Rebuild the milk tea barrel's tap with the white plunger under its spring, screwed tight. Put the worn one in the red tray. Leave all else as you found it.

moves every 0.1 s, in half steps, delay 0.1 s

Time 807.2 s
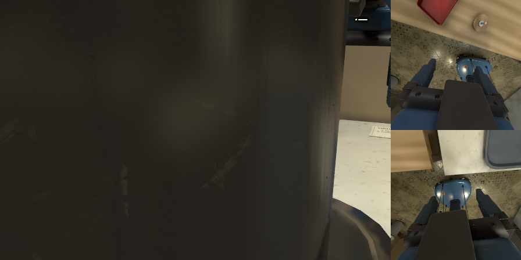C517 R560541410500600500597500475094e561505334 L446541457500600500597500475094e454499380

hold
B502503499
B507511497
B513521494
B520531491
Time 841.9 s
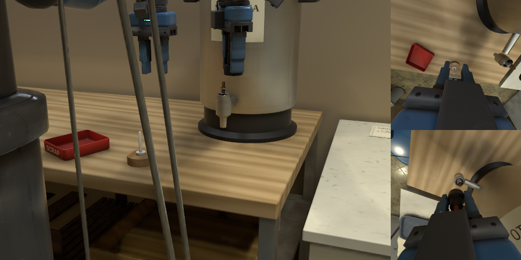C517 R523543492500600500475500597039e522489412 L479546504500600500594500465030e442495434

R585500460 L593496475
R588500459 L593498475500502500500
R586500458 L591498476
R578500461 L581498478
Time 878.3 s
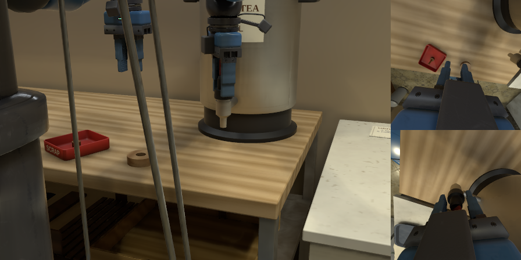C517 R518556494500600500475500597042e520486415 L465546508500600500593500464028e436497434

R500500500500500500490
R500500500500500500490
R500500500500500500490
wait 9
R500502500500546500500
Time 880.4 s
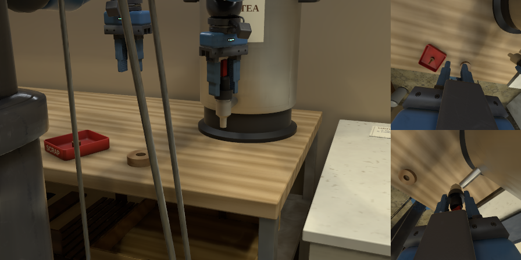C517 R518556494500600500588500547039e520486415 L465546508500600500593500464028e436497434

R499502497500604500500
R498502499500604500500
R498502499500604500500
R498500499499604502500
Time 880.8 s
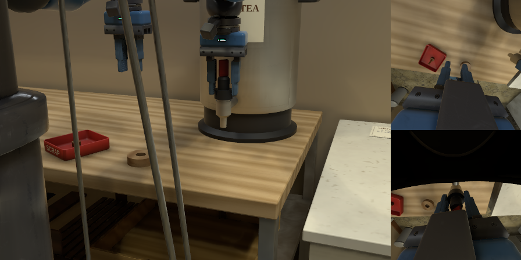C517 R518556494500600500595500469039e520486415 L465546508500600500593500464028e436497434

R498500499499604502500
R498500499500606500500
R498500499500606500500
R498500499500604500500
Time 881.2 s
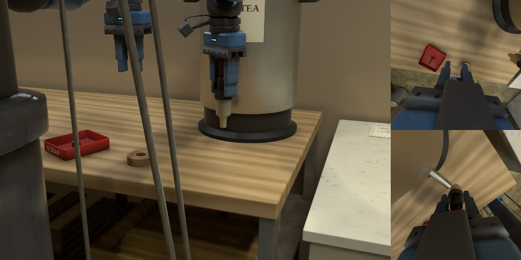C517 R518556494500600500544500410039e520486415 L465546508500600500593500464028e436497434

R498500499500604500500
R498500499502606501500
R498500499502598501510
R498500499500560500500
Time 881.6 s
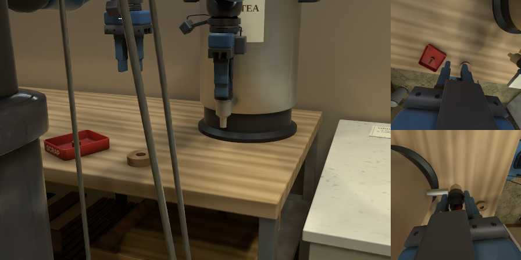C517 R518556494500600500466500406039e520486415 L465546508500600500593500464028e436497434

R497500501500520500500
hold
hold
R500500500
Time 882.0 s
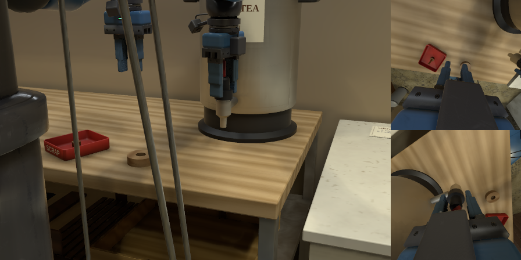C517 R517556494500600500442500419049e520485415 L465546508500600500593500464028e436497434

R500500500502492501500
R501500498500456500500
R501498498500416500500
R500498500500398500500
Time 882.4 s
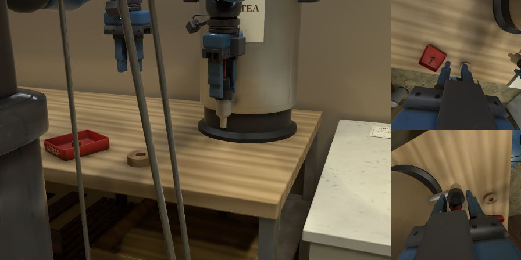C517 R517557494500600500454500411049e520486415 L465546508500600500593500464028e436497434

R500500500500396500500
R500500500500396500500
R500500500500396500500
R500500500500394500500
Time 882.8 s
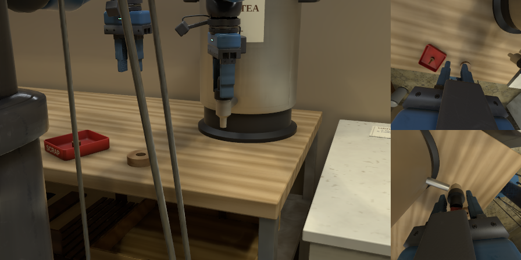C517 R517557494500600500531500405049e520486415 L465546508500600500593500464028e436497434

R500498500500394500500
R501498498500396500500
R501498498500396500500
R500500500500396500500
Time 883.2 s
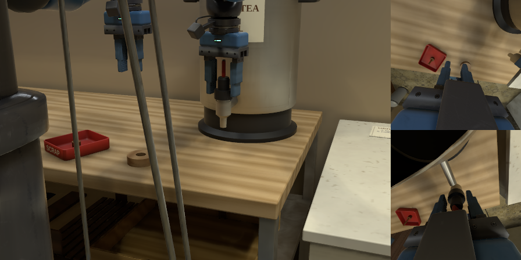C517 R517556494500600500585500448049e520486415 L465546508500600500593500464028e436497434

R500500500500396500500
R500500500501396498500
R500500500501394498500
R498500499500394500500
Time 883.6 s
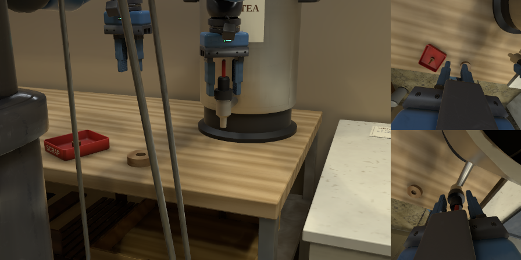C517 R518557494500600500594500534049e520486415 L465546508500600500593500464028e436497434

R500498500500396500500
R501498498500396500500
R501500498500396500500
R500500500500396500500
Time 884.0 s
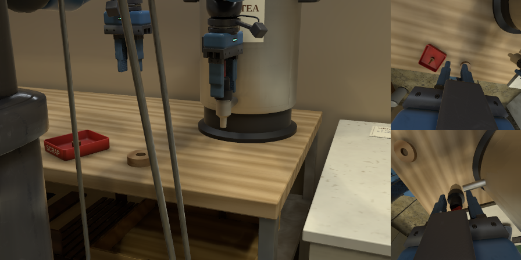C517 R518556494500600500549500587049e520486415 L465546508500600500593500464028e436497434

R500498500500402500500
R500498500500440500500
R500500500500480500500
hold
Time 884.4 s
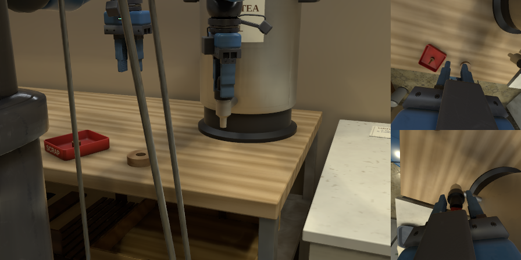C517 R518556494500600500476500597049e520486415 L465546508500600500593500464028e436497434

R500500500500500500460
R500498500500500500460
R498498499500500500460
hold
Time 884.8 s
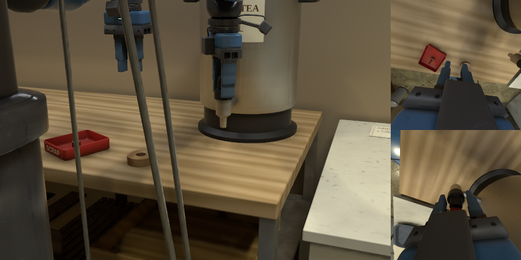C517 R518556494500600500475500597049e520485416 L465546508500600500593500464028e436497434

R501500498500502500460
R500500500500502500490
R500500500501500498490
R500500500503500499490
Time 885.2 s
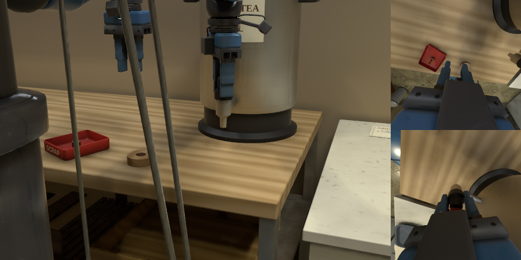C517 R517556494500600500475500597038e520485416 L465546508500600500593500464028e436497434

hold
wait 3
R500500500500544500500
R500500500500588500500
R500500500502602501500
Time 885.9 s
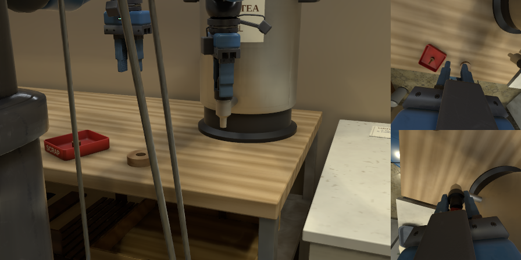C517 R517556494500600500489500599038e520486415 L465546508500600500593500464028e436497434

R500500500502604501500
R500500500502606501500
R501500498502606501500
R501500498500604500500
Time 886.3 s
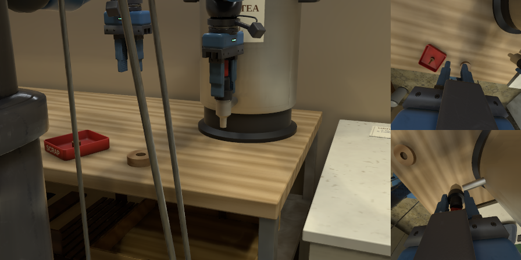C517 R517557494500600500555500584038e520486415 L465546508500600500593500464028e436497434

R501500498500606500500
R499500497500606500500
R499500497500604500500
R499500497500604500500
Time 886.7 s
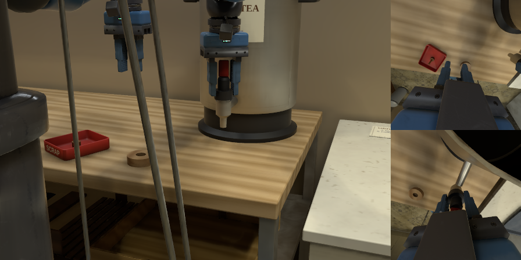C517 R518557495500600500600500508038e520486415 L465546508500600500593500464028e436497434

R499500497500604500500
R499500497500606500500
R498500499500606500500
R498500499500604500500
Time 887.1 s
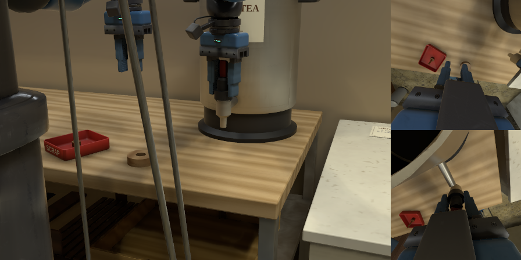C517 R518557494500600500582500442038e520486415 L465546508500600500593500464028e436497434

R498500499500604500500
R498500499499606502500
R498500499500606500500
R498500499500604500500
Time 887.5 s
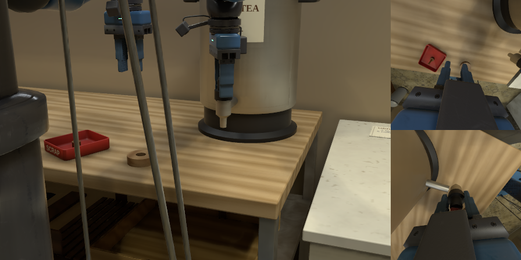C517 R518557494500600500505500400038e520486415 L465546508500600500593500464028e436497434

R498500499500596500511
R497500501500560500500
R497500501500522500500
hold
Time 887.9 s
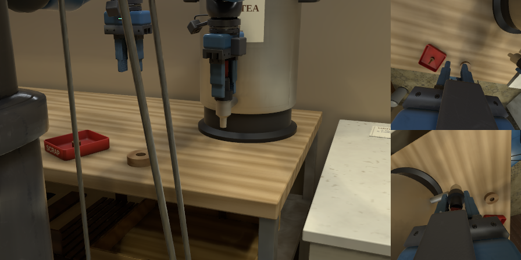C517 R518557494500600500443500418038e520486415 L465546508500600500593500464028e436497434

hold
R500498500
R500498500502492501500
R501498498502454501500
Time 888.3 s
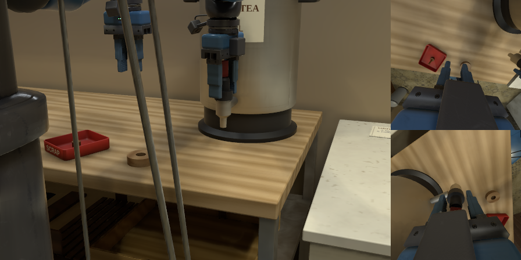C517 R517557494500600500442500419049e520485415 L465546508500600500593500464028e436497434

R501500498500416500500
R501500498498400499500
R500500500500396500500
R500500500500394500500
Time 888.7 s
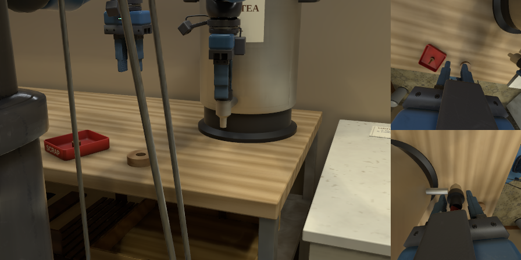C517 R518557494500600500491500400049e520486415 L465546508500600500593500464028e436497434

R500500500500394500500
R500498500500396500500
R500498500500396500500
R500498500500396500500
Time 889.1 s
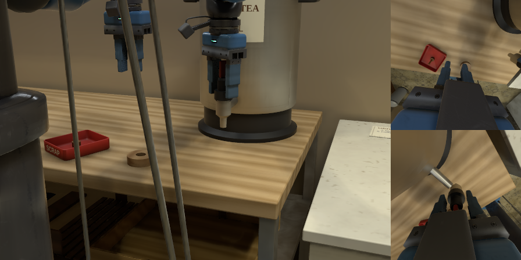C517 R517557494500600500566500424049e520486415 L465546508500600500593500464028e436497434

R500500500500396500500
R500500500500394500500
R500500500501394498500
R501498498501396498500
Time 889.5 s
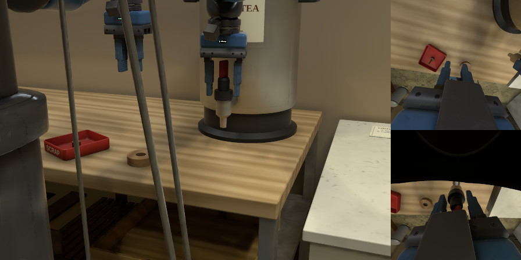C517 R518557494499600500600501495049e520486415 L465546508500600500593500464028e436497434

R499498497500396500500
R500500500500396500500
R500500500500394500500
R500500500500394500500
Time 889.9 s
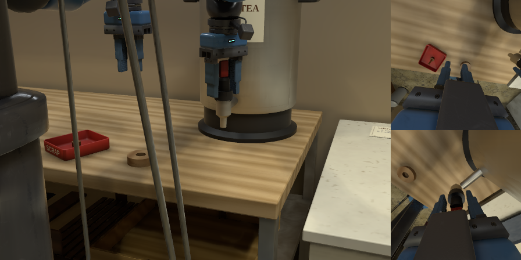C517 R518557494500600500573500568049e520486415 L465546508500600500593500464028e436497434

R500500500500396500500
R500498500501396498500
R500498500501404498500
R499500497500440500500
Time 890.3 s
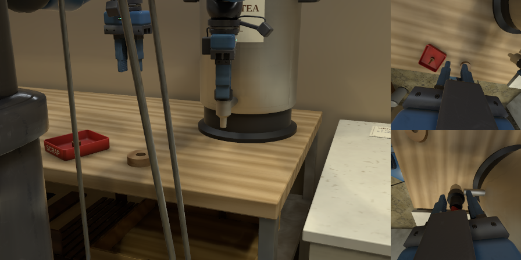C517 R518557494500600500501500600049e520486415 L465546508500600500593500464028e436497434

hold
hold
R500500500500500500460
R500500500500500500460
R500498500500500500460
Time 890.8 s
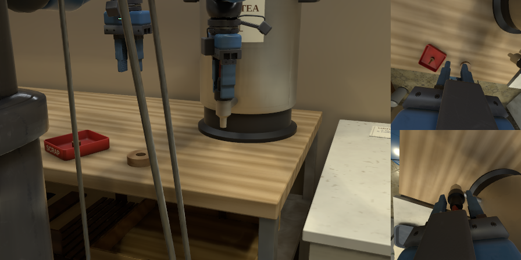C517 R517557494500600500475500597049e520486415 L465546508500600500593500464028e436497434

hold
R500500500500500500460
hold
hold
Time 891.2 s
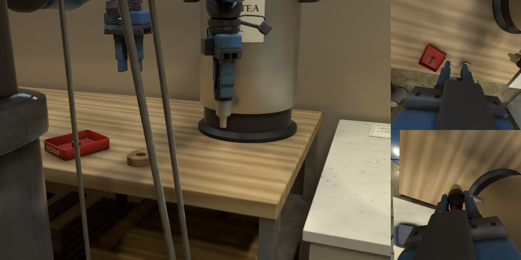C517 R517557494500600500475500597039e520486415 L465546508500600500593500464028e436497434

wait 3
R500500500500544500500
R500500500500590500500
R500500500500604500500
R500500500500604500500
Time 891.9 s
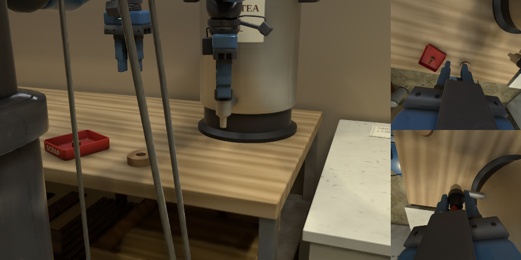C517 R517557494500600500508500600039e520486415 L465546508500600500593500464028e436497434

R500500500500606500500
R500500500500606500500
R500500500500604500500
R500500500500604500500
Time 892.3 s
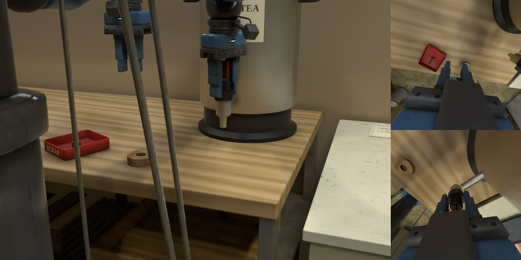C517 R518557494500600500577500563039e520486415 L465546508500600500593500464028e436497434

R499500497500604500500
R499500497500606500500
R498500499500606500500
R498500499500604500500
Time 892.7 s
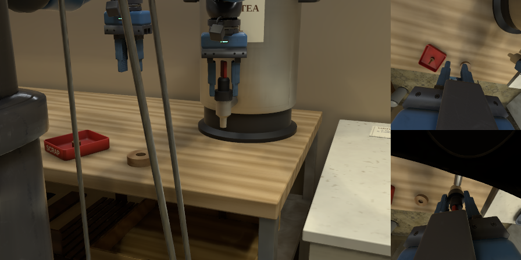C517 R518557494500600500599500488039e520486415 L465546508500600500593500464028e436497434

R498500499500604500500
R498500499500604500500
R498500499502604501500
R498500499502604501500
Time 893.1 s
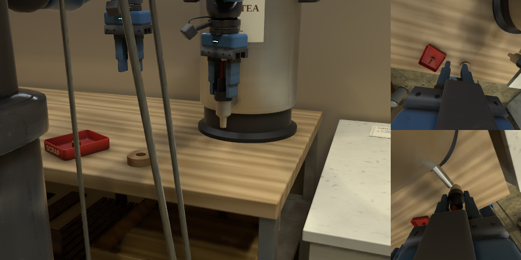C517 R518557494500600500568500427039e520485416 L465546508500600500593500464028e436497434

R498500499500606500500
R498498499502606501500
R498498499502604501500
R498498499500596500510
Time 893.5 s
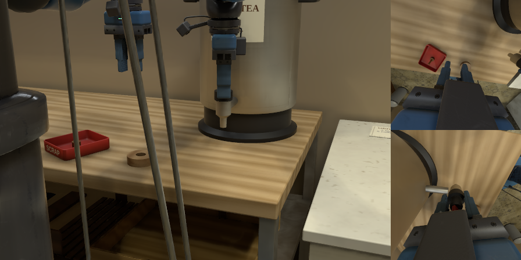C517 R518557494500600500485500401039e520486415 L465546508500600500593500464028e436497434

R497498501500560500500
R497498501502522501500
hold
R501500498500492500500
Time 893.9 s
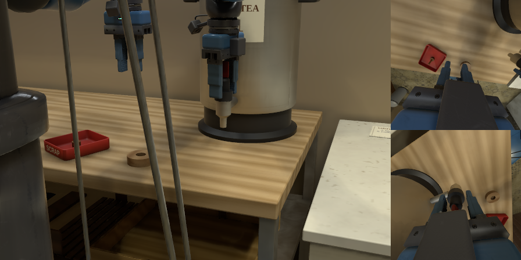C517 R517557494500600500442500418049e520486415 L465546508500600500593500464028e436497434

R501500498500454500500
R500500500500416500500
R500500500500400500500
R500500500500396500500
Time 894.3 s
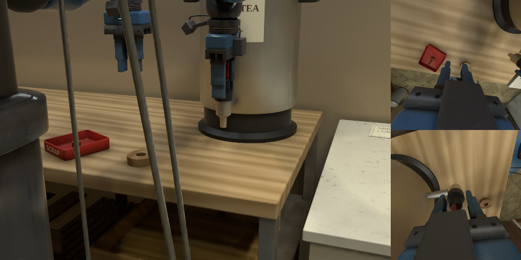C517 R517557494500600500472500404049e520486415 L465546508500600500593500464028e436497434

R501500498500394500500
R500498500500394500500
R500498500500396500500
R500500500500396500500
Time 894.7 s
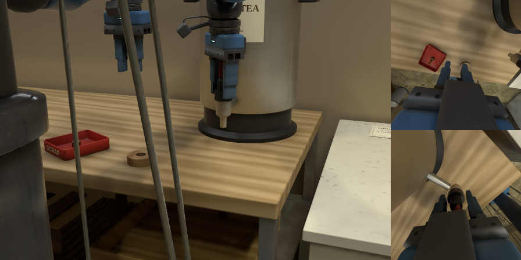C517 R517557494500600500550500413049e520486415 L465546508500600500593500464028e436497434

R500500500501396498500
R500498500501396498500
R501498498500396500500
R501500498500394500500
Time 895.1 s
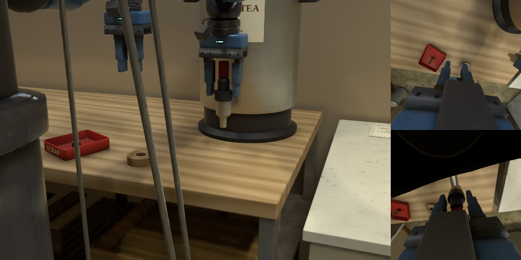C517 R517557494500600500597500475049e520486415 L465546508500600500593500464028e436497434

R500500500500394500500
R500500500500396500500
R500500500500396500500
R498500499500396500500
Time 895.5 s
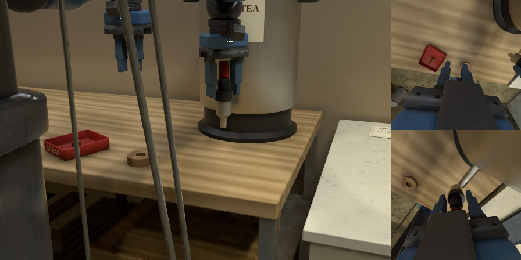C517 R518557494500600500585500553049e520486415 L465546508500600500593500464028e436497434

R498498499500396500500
R500498500501396498500
R500498500501396498500
R501500498500402500500
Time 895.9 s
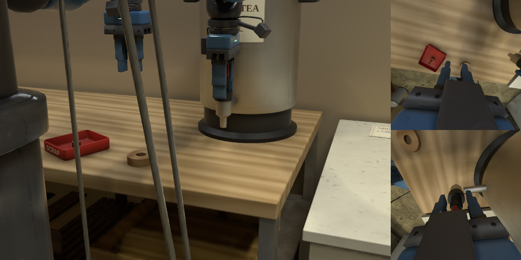C517 R517557494500600500522500598049e520486415 L465546508500600500593500464028e436497434

R501500498500440500500
R500500500500480500500
hold
R500498500500500500460
